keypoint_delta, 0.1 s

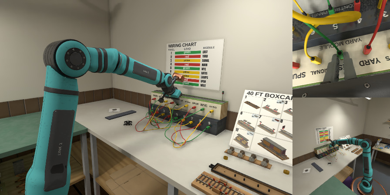R 209 274 1089, 50 72 49, -70 0 71, 11. Camera 417, 0 21 98, 100 0 0

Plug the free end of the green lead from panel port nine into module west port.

R506501506493499508508499492
